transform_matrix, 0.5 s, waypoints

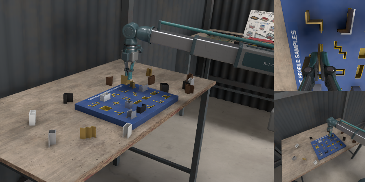R 825 220 952, 0 -1 -100, -100 -1 0, 2. Base. Camera -9 1518 1465, 48 -80 -36, -84 -53 6
matrix: 0.015 -1.000 -0.003 0.825 -1.000 -0.015 -0.006 0.220 0.006 0.003 -1.000 0.952; gripper: 0.002
base: 0.000 0.000 0.000

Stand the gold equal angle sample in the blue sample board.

matrix: -0.002 -1.000 -0.004 0.820 -1.000 0.002 0.000 0.238 0.000 0.004 -1.000 0.925; gripper: 0.000
